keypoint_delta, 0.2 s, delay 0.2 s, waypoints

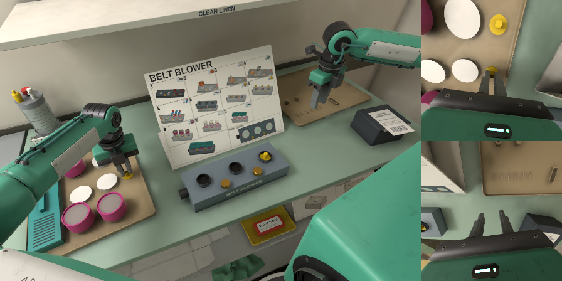R 336 490 662, 0 100 -1, 83 0 56, 34. L -282 581 467, 0 100 0, 92 0 40, 11. Base. Camera 610, -3 70 71, 100 4 0

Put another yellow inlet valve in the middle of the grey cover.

R500500500500500500500500500 L524462499492501497501500500 B500499501
